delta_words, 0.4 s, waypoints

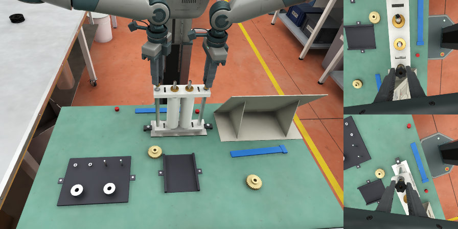R -34 532 664, 0 100 0, 44 0 90, 28. L 163 548 678, 0 100 0, -17 0 99, 28. Base. Camera 1602, 3 74 67, 100 -4 0

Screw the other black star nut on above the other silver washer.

R left 2 down 15 away 1 tipaway 0 close 10 L right 1 down 1 away 1 tipaway 0 close 27 B500500500
